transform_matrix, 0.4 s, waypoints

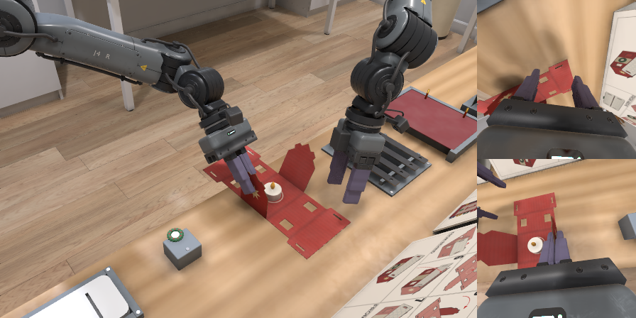R 323 -36 856, 72 2 -70, 2 -100 -2, 5. L 440 96 864, 14 -29 -95, 83 -48 27, 64. Base. Camera 712 -428 1411, -55 51 -66, 65 76 4
right matrix: 0.698 0.015 0.716 0.323 -0.002 -1.000 0.023 -0.036 0.716 -0.017 -0.698 0.856; gripper: 0.005
left matrix: 0.532 0.835 0.144 0.440 0.830 -0.479 -0.287 0.096 -0.171 0.272 -0.947 0.864; gripper: 0.064
base: 0.000 0.000 0.000

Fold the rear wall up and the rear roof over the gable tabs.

right matrix: 0.705 0.023 0.709 0.322 0.010 -1.000 0.023 -0.040 0.709 -0.009 -0.705 0.849; gripper: 0.001
left matrix: 0.057 0.998 -0.002 0.454 0.998 -0.057 -0.034 0.087 -0.034 0.000 -0.999 0.834
